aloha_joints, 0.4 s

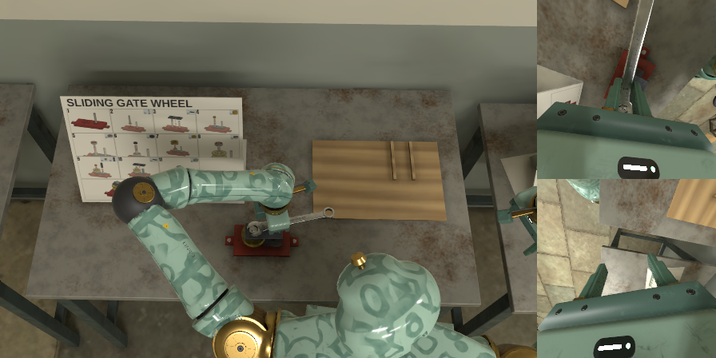R joints 113 68 -83 124 -121 128 71, 397 -301 1055, 1 1 -100, 86 51 1, 70. L joints -49 130 50 127 118 -78 20, 403 227 930, 0 0 -100, -95 -32 0, 19. Torso joints 277. Base. Camera -118 167 2222, 44 6 -90, 13 -99 0
[-0.863, 2.277, 0.873, 2.221, 2.067, -1.362, 0.357, 0.17, 1.976, 1.195, -1.454, 2.159, -2.116, 2.238, 1.236, 0.64, 0.277, 0.000, 0.000, 0.000]

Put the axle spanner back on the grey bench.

[-0.865, 2.279, 0.864, 2.183, 2.081, -1.352, 0.494, 0.00, 1.971, 1.196, -1.454, 2.160, -2.117, 2.233, 1.238, 0.64, 0.279, 0.000, 0.000, -0.001]
